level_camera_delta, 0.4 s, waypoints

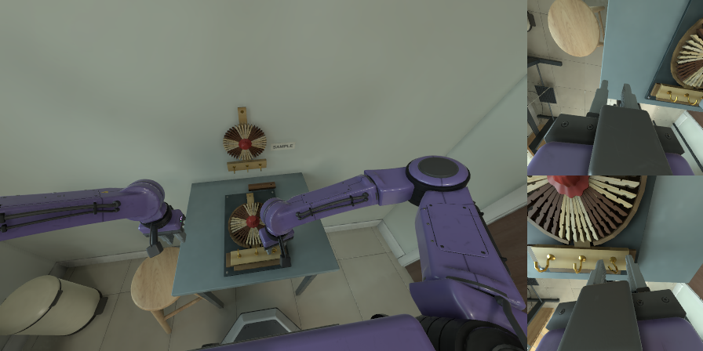R 39 606 229, 0 100 0, 93 0 37, 38. L -269 530 228, 0 100 1, 99 0 13, 27. Base. Camera 1461, 0 73 68, 100 0 0

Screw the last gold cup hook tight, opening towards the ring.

R498500498500470500500 L500500499 B500500500
